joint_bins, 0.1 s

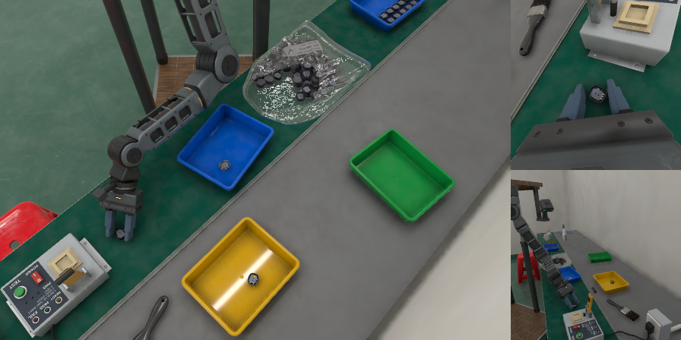R joints 126 -26 -88 96 -2 -54 147, 879 -143 21, 70 -17 -69, -25 -97 -1, 41. Torso joints 416. Camera 1264 204 1052, -48 1 -88, 2 100 0

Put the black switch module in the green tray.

128 128 128 128 128 128 128 5 128
